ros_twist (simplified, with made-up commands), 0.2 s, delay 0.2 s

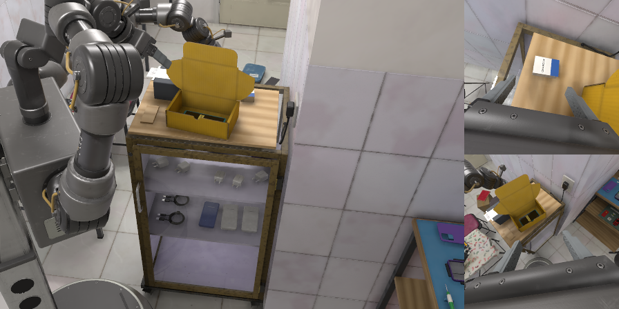R 349 -39 1382, 62 16 -76, 36 -93 9, 82. L 743 235 1074, 49 -36 -79, -56 -83 4, 100. Base. Camera -20 -1013 1970, 40 63 -66, 86 -50 5

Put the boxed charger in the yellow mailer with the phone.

right_twist: {linear: {x: 0.000, y: 0.000, z: 0.000}, angular: {x: 0.00, y: 0.00, z: 0.00}}
right_gripper: {position: 0.082}
left_twist: {linear: {x: 0.024, y: -0.020, z: -0.007}, angular: {x: -0.01, y: 0.00, z: 0.03}}
left_gripper: {position: 0.100}
cmd_vel: {linear: {x: 0.000, y: 0.000}, angular: {z: 0.00}}
